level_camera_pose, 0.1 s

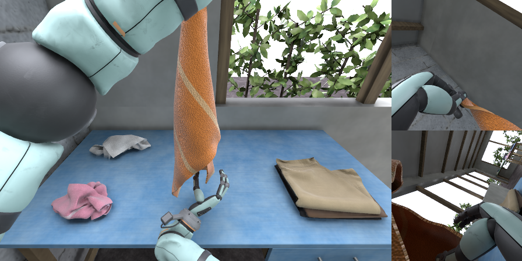R 38 387 401, 2 -47 88, 99 -10 -8, 58, tips 13 5 105, 18 75 106, 3 77 105. L -12 -55 398, -40 67 62, 36 74 -56, 0, tips 27 -50 97, 16 -42 104, 4 -31 98. Base. Head 0 24. Camera 1405, 0 51 86, 100 0 0
R510597350502453588599490492058t500500500i500500500m500500500 L497486350460567562536574444000t500500500i500500500m500500500 B500500500 E500500

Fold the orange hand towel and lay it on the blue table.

R509596351505453588599491490043t500500499i500497499m500495500 L497486349t493478483i499525484
